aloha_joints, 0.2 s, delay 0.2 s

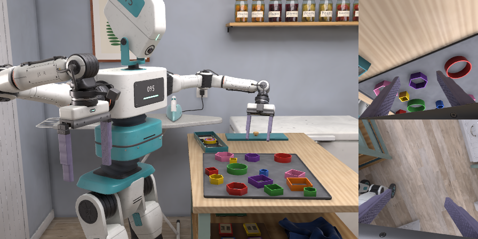R joints 36 108 -23 104 108 -100 7, 308 -522 1096, 0 0 -100, 0 -100 0, 128. L joints 85 83 -92 71 -61 86 -95, 411 515 949, 7 -45 -89, 99 17 -1, 87. Torso joints 391. Base. Camera 975 -1213 1418, -49 85 -21, 87 50 -1
[1.492, 1.452, -1.601, 1.232, -1.067, 1.509, -1.662, 0.68, 0.630, 1.884, -0.402, 1.820, 1.881, -1.744, 0.119, 1.00, 0.391, 0.000, 0.000, 0.000]

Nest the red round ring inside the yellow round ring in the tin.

[1.536, 1.154, -1.686, 0.947, -1.023, 1.388, -1.487, 0.68, 0.629, 1.884, -0.400, 1.819, 1.881, -1.746, 0.119, 1.00, 0.390, 0.000, 0.000, 0.000]
